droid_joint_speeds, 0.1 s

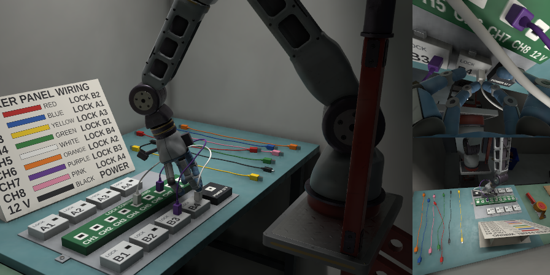R joints -17 32 121 -5 51 85, 642 92 49, -37 -18 -91, 44 -90 0, 47, tips 18 -31 131, 18 32 130, -18 8 146, -18 -9 147. Torso joints 391. Base. Camera 50 986 533, 50 -81 -31, -85 -53 1

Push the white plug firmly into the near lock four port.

[0.00, 0.00, 0.00, 0.00, 0.00, 0.00, 0.63, 0.000, 0.000, 0.000, 0.000, 0.000, 0.000, 0.000, 0.000, 0.000, 0.000, 0.000, 0.000, 0.000, 0.000, 0.000, 0.00]
